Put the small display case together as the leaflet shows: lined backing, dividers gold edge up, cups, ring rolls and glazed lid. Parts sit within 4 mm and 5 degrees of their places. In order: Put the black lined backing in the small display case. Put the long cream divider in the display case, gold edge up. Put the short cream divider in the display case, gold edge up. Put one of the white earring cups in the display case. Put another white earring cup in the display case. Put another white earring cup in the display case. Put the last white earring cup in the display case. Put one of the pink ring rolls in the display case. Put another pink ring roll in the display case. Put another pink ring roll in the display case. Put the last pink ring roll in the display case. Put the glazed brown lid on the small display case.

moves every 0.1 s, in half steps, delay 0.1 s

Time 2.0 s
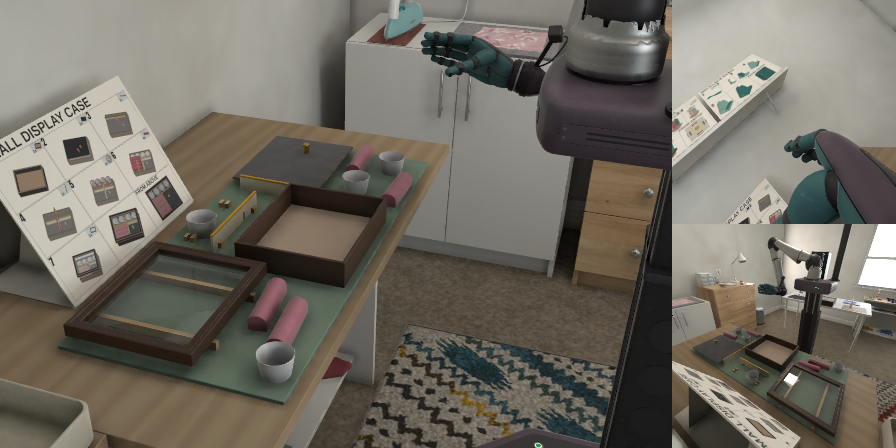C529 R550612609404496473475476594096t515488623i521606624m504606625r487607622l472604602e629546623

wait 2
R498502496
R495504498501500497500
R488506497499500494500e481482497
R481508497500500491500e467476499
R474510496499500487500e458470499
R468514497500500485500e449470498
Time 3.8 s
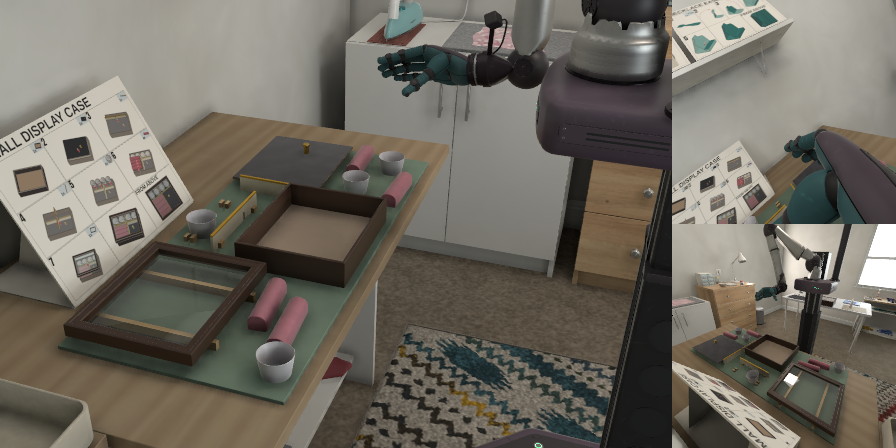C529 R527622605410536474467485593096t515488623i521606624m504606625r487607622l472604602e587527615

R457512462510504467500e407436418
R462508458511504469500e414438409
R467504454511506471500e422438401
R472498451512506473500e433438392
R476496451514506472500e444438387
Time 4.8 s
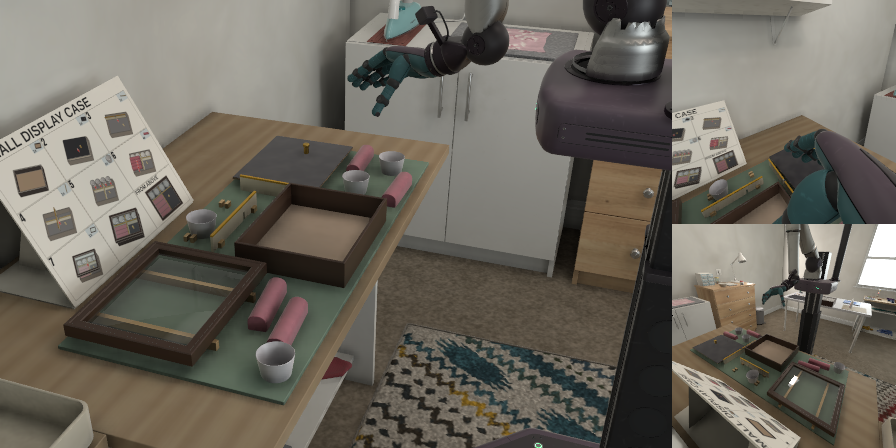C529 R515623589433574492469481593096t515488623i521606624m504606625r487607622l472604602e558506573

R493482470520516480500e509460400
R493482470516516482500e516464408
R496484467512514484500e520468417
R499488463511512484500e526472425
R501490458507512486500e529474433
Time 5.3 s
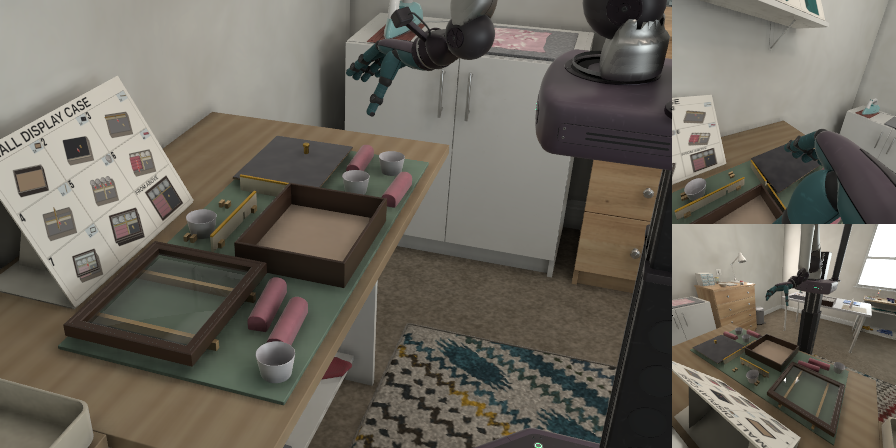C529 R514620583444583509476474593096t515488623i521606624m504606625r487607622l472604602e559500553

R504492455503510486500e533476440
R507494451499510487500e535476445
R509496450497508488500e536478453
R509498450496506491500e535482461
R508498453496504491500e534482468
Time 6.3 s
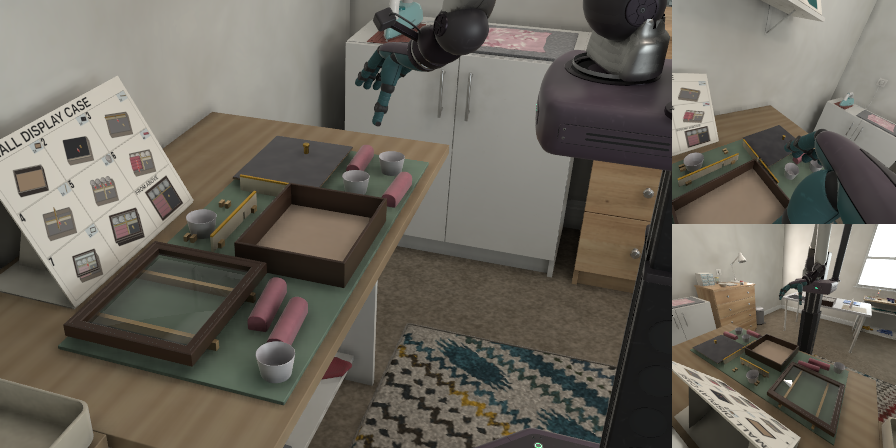C529 R517618565458590511482479596096t515488623i521606624m504606625r487607622l472604602e567494536

R504502485e516492497
Re513494501
hold
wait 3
R503504497
R502506495
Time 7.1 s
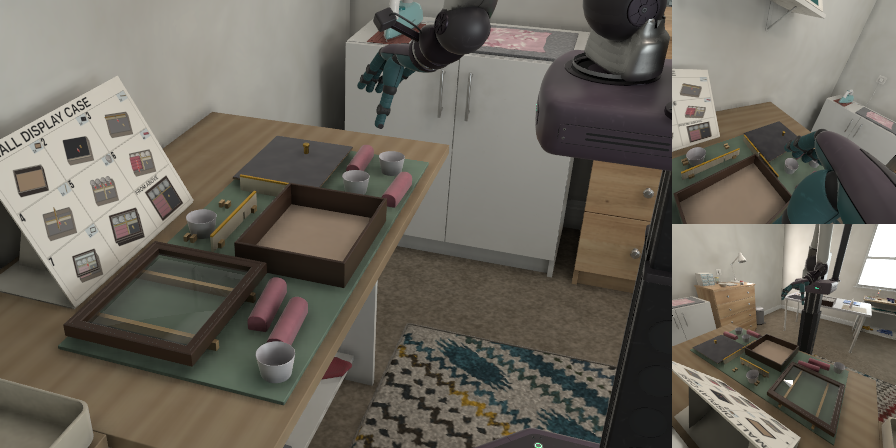C529 R517618563459591511483481597096t515488623i521606624m504606625r487607622l472604602e568494535

hold
hold
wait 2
R502506499
R502520499e514512503
R501538497e514530503
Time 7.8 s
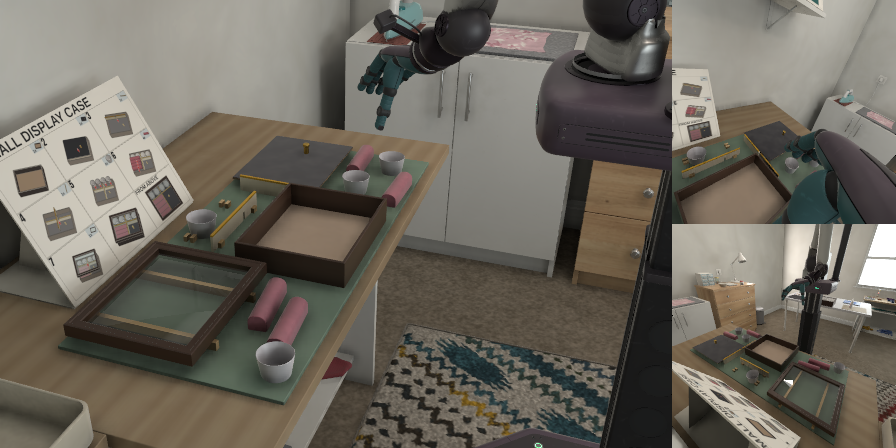C529 R517619563459591511483481597096t515488623i521606624m504606625r487607622l472604602e567495535

R503556497e510546502
R503566497e500554500
R501566497e500554500
R501562497e504552500
R501552497e514546503
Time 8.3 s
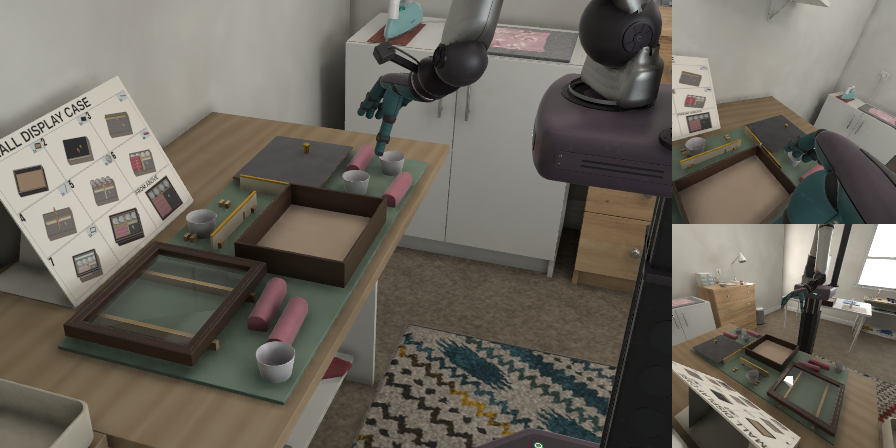C529 R517632563459591511483481597096t515488623i521606624m504606625r487607622l472604602e566508535

R501542497e527538506
R501526497e527522506
hold
hold
hold
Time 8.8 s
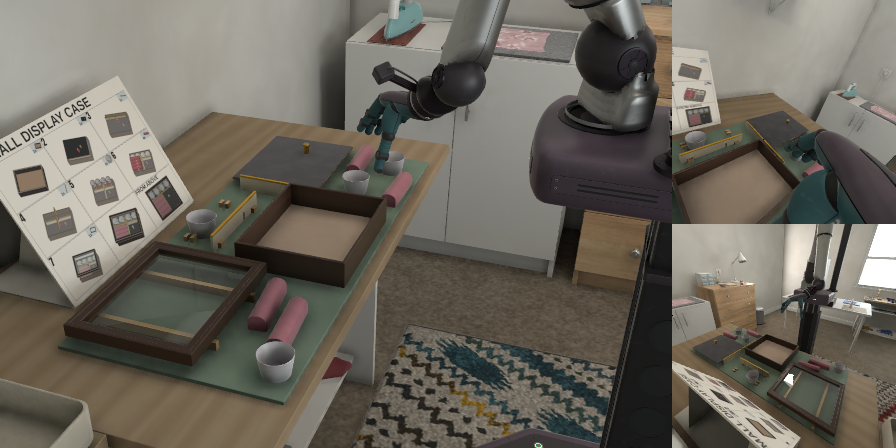C529 R517637563459591511483481597096t515488623i521606624m504606625r487607622l472604602e568514535

hold
Ri499500500m500495500r500499500
Ri497500500m500471496r500482501l500495503
Ri495500500m501446477r501452490l503467506
Ri495500500m502446460r502437461l507440489
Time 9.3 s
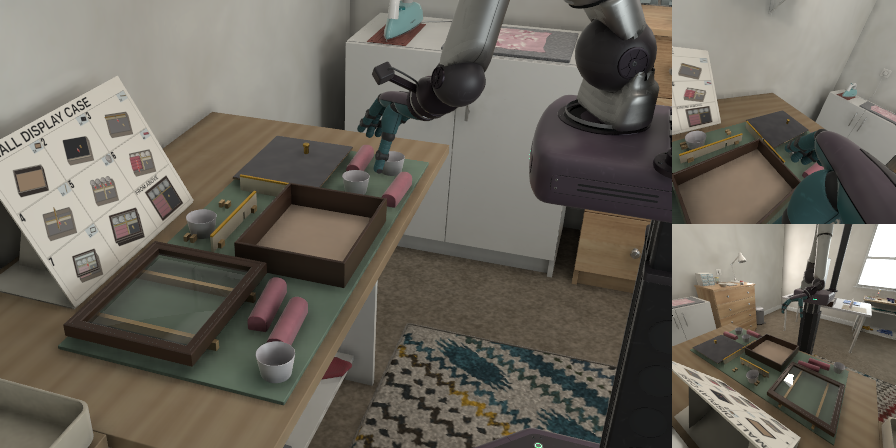C529 R517637563459591511483481597088t515488623i518606624m504577621r488587622l472596607e568514535

Rm502467454r502454449l507441461
Rm501488470r502480458l502468454
Rm500499488r501497482l501493468
Rm500499496l501501491
Rr500500495l501500495
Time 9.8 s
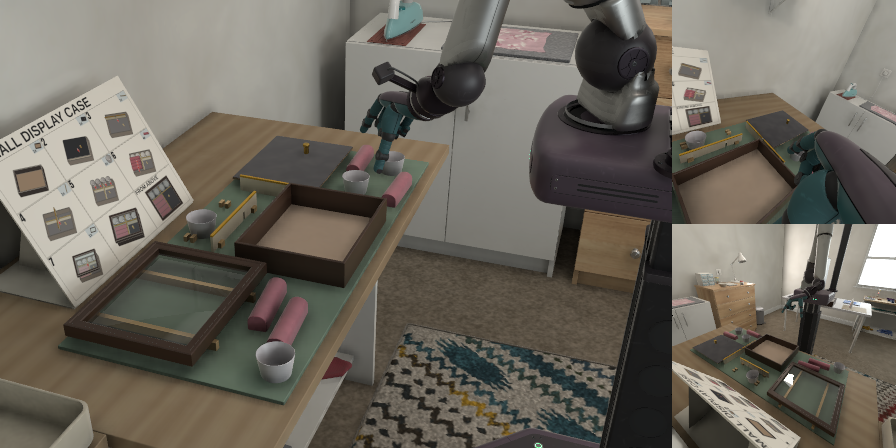C529 R517637563459591511483481597072t515488623i515605624m506544576r490540570l478539562e568514535

hold
Rr500500498l500500498
Rr500500499l500500499
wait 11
R494510522498504501500t500508502i500486502
R489520549497508499500t500512502i500483502
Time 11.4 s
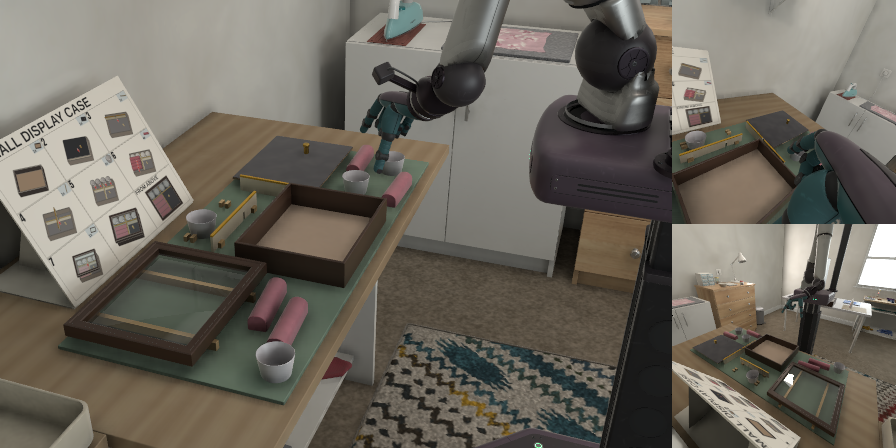C529 R517637563459591511483481597069t515489623i515603624m506543574r490540566l479539559e567514535

R479532581496514500500i500484501
R474538599496518500500t500511500i500489500
R470542611496520500500t500509500i500489500
R469544614495522498500t500508499i500489500
R470544616496522500500t500509500i500489500
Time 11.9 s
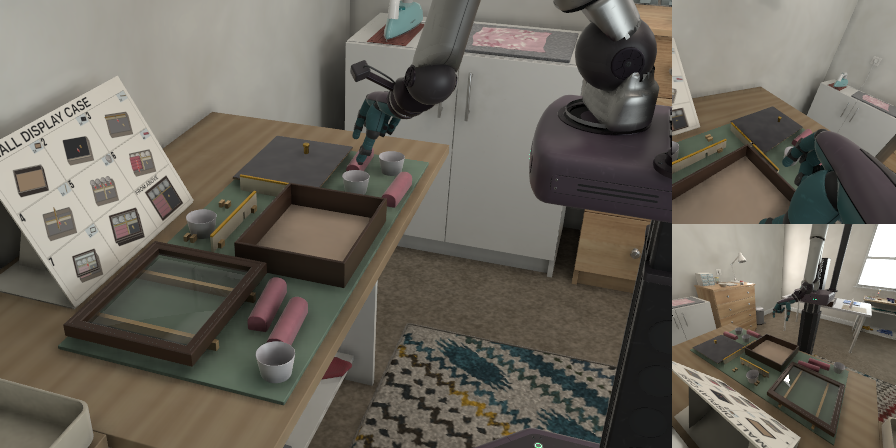C529 R511645585461591512496485599040t515506625i515580626m506543574r490540566l479539559e556520543

R470544616496522500500t500509500i500489500
R470544616496520500500t500510500i500494500
R469544614496520500500t500509500i500495500
R469542614496520500500t500510500
R469542614496522500500t500503499i500494499
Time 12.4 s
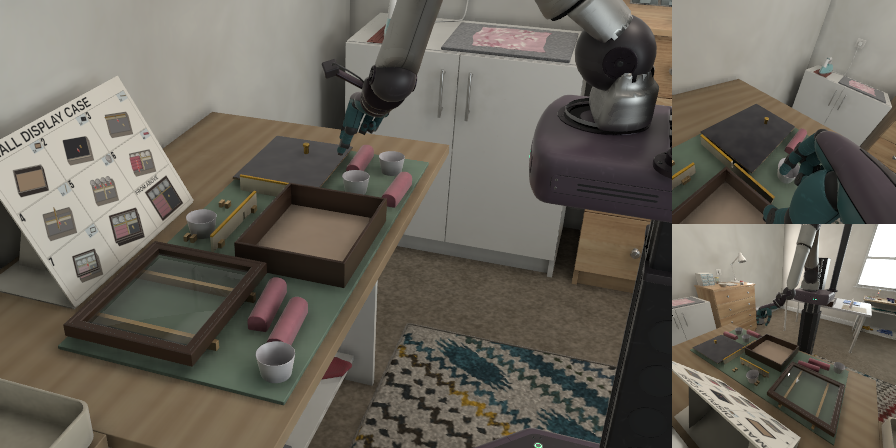C529 R504655611464592514511489599022t515520625i515570626m506543574r490540566l479539559e545531555

R470542616495522502500t501517496i502481494m500500498r500501498l500501499
R469544614495522502500t500505499i500495499m500501500r500501500l500501500
R469542614495520502500t501517496i502486496m500500498r500501498l500500499
R469542614496520502500t499495502i498511503m500500502r500500501l500500501
R469542614496520502500
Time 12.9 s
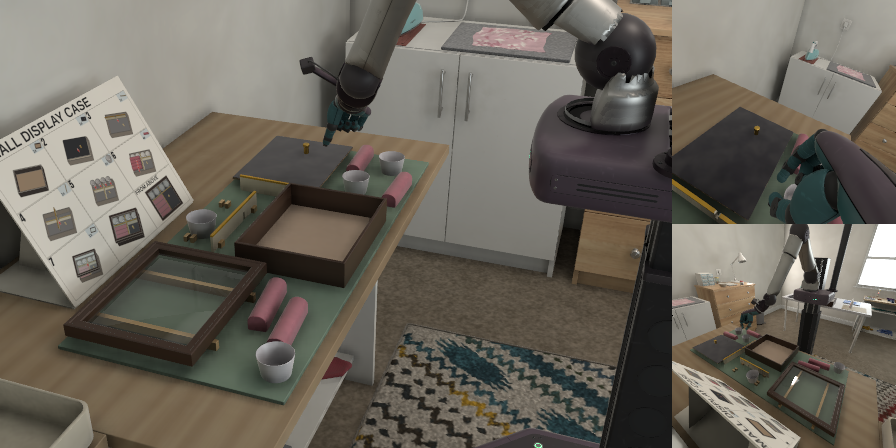C529 R497664638466593516527494596000t516534622i517556623m506543573r490541565l478539559e538544569

R469544614496522502500
R469542614495522502500
R469542614495522502500i500502500
R469542614495520502500
R471540609497520503500
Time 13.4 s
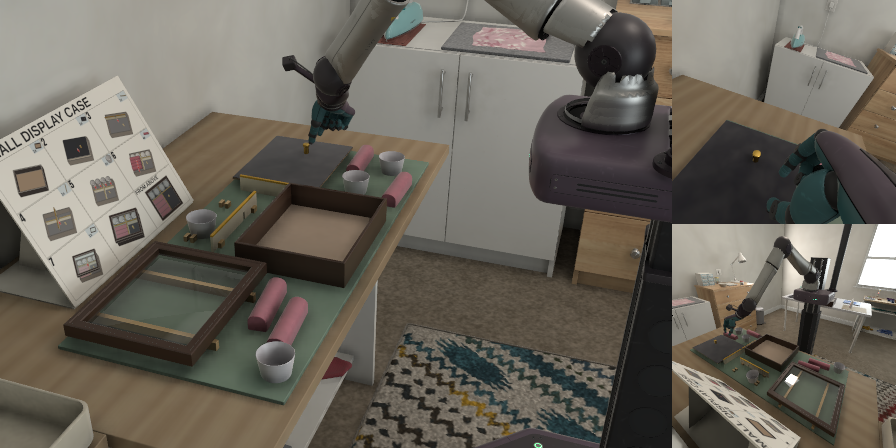C529 R490674664468593518543498590016t515525625i515568625m506543575r490540566l478539560e540561590

R477534591497516503500
R482526569499512503500
R491514539
hold
hold
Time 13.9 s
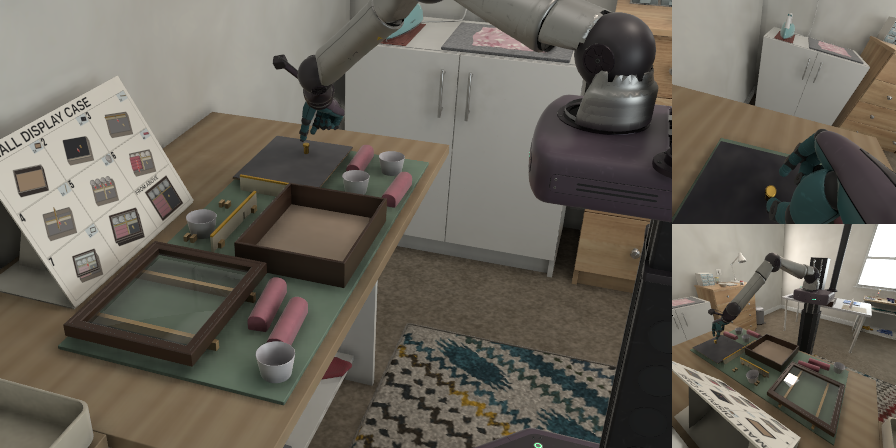C529 R487679678468593519551500586016t515525625i515568625m506543575r490540566l478539560e543575600

hold
R501500497500500500500
R501500497
hold
R501502497
R497516497
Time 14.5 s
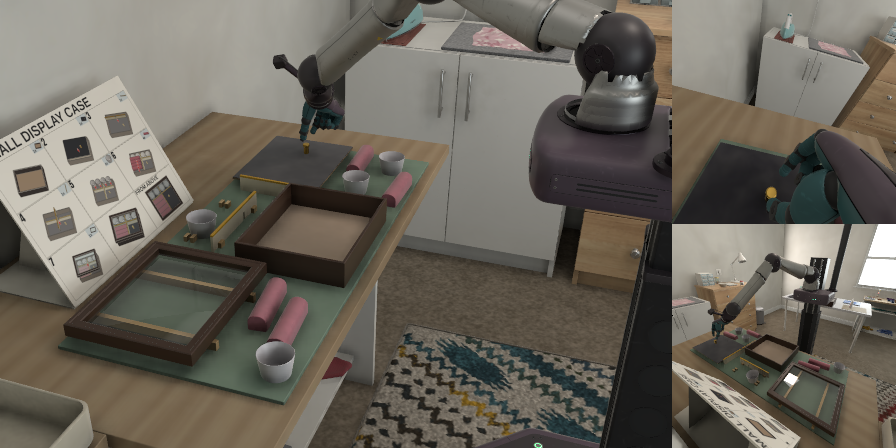C529 R487679678468593519550500586016t515525625i515568625m506543575r490540566l478539560e543575600

R493530499
R493542499
R497542499
R501536497
R501528497
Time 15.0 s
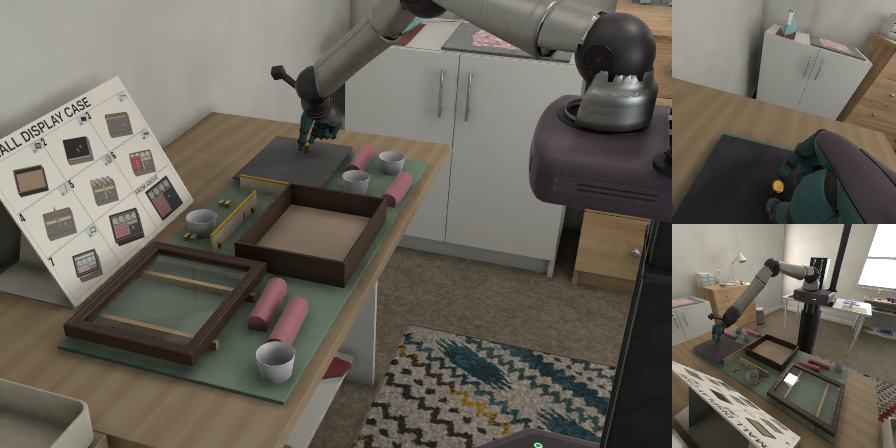C529 R486687678468593519550500586016t515525625i515568625m506543575r490540566l478539560e542583601

R501518497
hold
R501502497
Rt500506500i500496500
hold
Rt500506500i500496500
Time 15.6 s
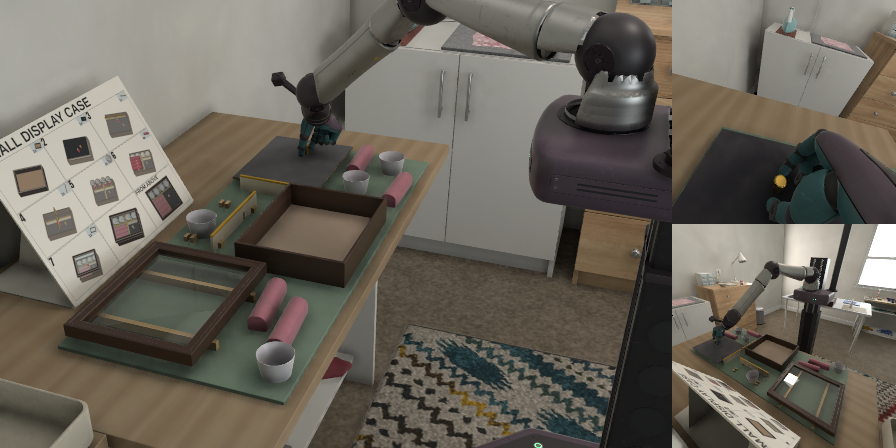C529 R485689678468593519550500586013t515527625i515567625m506543575r490540566l478539560e542585601

Rt500506500i500496500
Rt500505500i500496500
Rt499506499i500496500
Rt499506499i500495500
Rt499506499i500495500
